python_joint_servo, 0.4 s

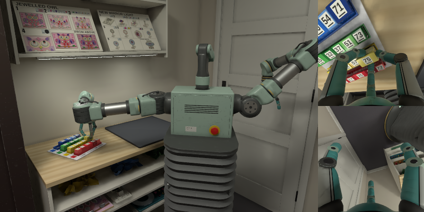R joints -8 133 10 121 -75 81 98, 347 -362 238, 0 0 -100, 0 100 0, 142, tips 0 -82 147, 71 41 147, -71 41 147. L joints 101 117 -98 96 -132 112 -73, 160 682 56, 1 1 -100, 96 -27 1, 28, tips 0 21 146, 20 -11 146, -19 -11 146. Torso joints 289. Base. Camera -1050 -6 584, 95 19 -25, 20 -98 -1
right.servo_j([-0.145, 2.324, 0.171, 2.118, -1.315, 1.413, 1.708])
right.gripper.move(0.142)
right.move_thumb(0.000, -0.082, 0.147)
right.move_index(0.071, 0.041, 0.147)
right.move_middle(-0.071, 0.041, 0.147)
left.servo_j([1.766, 2.036, -1.707, 1.682, -2.297, 1.961, -1.270])
left.gripper.move(0.028)
left.move_thumb(0.000, 0.021, 0.146)
left.move_index(0.020, -0.011, 0.146)
left.move_middle(-0.019, -0.011, 0.146)
torso.move(0.289)
base.move(0.000, 0.000, 0.000)

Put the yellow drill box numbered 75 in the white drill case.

right.servo_j([-0.146, 2.325, 0.173, 2.117, -1.314, 1.412, 1.708])
left.servo_j([1.825, 2.045, -1.790, 1.676, -2.308, 1.918, -1.251])
left.gripper.move(0.013)
left.move_thumb(0.000, 0.014, 0.143)
left.move_index(0.008, -0.007, 0.141)
left.move_middle(-0.009, -0.006, 0.141)
